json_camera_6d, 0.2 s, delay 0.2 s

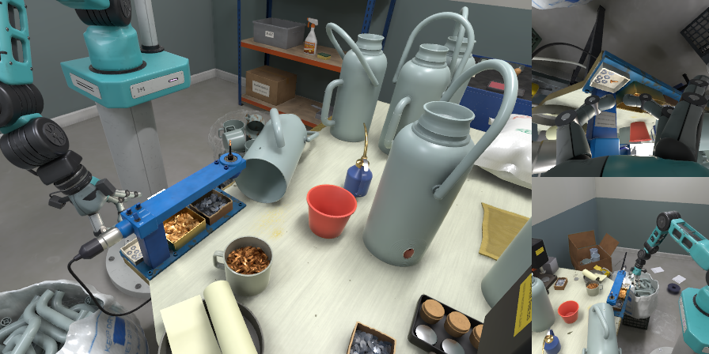R -312 105 663, 37 72 58, -1 -63 78, 8, tips 0 -14 108, 19 84 110, 0 10 109, -19 84 110. Camera 565, 4 -80 -60
{"arm": {"position": [-0.312, 0.105, 0.663], "rotation": [-0.927, 0.297, 0.229, -0.008, -0.627, 0.779], "gripper": 0.008, "thumb": [0.000, -0.014, 0.108], "index": [0.019, 0.084, 0.110], "middle": [0.000, 0.010, 0.109], "ring": [-0.019, 0.084, 0.110]}}

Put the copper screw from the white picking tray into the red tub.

{"arm": {"position": [-0.293, 0.126, 0.667], "rotation": [-0.895, 0.357, 0.268, -0.028, -0.644, 0.764], "gripper": 0.007, "thumb": [0.000, -0.011, 0.108], "index": [0.019, 0.086, 0.108], "middle": [0.000, 0.010, 0.109], "ring": [-0.019, 0.086, 0.108]}}
